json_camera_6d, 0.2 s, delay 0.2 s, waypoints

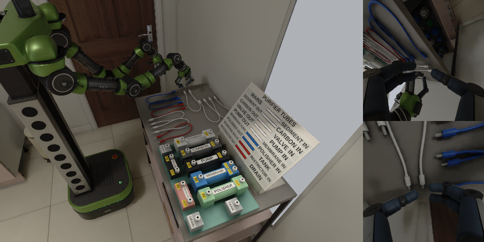R 20 -245 1466, 0 71 70, -96 20 -20, 18, tips 0 -18 128, 12 17 130, -12 17 130. L -126 -331 1482, 39 89 23, 37 -38 85, 26, tips 0 22 129, 12 -21 131, -12 -21 131. Base. Camera 1757, 1 -72 -70
{"right": {"position": [0.020, -0.245, 1.466], "rotation": [0.286, 0.670, -0.685, -0.958, 0.202, -0.203], "gripper": 0.018, "thumb": [0.000, -0.018, 0.128], "index": [0.012, 0.017, 0.130], "middle": [-0.012, 0.017, 0.130]}, "left": {"position": [-0.126, -0.331, 1.482], "rotation": [-0.844, 0.251, 0.475, 0.367, -0.377, 0.851], "gripper": 0.026, "thumb": [0.000, 0.022, 0.129], "index": [0.012, -0.021, 0.131], "middle": [-0.012, -0.021, 0.131]}, "base": [0.000, 0.000, 0.000]}

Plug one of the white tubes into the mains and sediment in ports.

{"right": {"position": [0.025, -0.211, 1.489], "rotation": [0.292, 0.670, -0.682, -0.956, 0.208, -0.205], "gripper": 0.022, "thumb": [0.000, -0.020, 0.129], "index": [0.012, 0.019, 0.130], "middle": [-0.012, 0.019, 0.131]}, "left": {"position": [-0.126, -0.331, 1.483], "rotation": [-0.848, 0.255, 0.464, 0.355, -0.377, 0.856], "gripper": 0.026, "thumb": [0.000, 0.022, 0.130], "index": [0.012, -0.021, 0.131], "middle": [-0.012, -0.021, 0.131]}, "base": [0.000, 0.000, 0.000]}
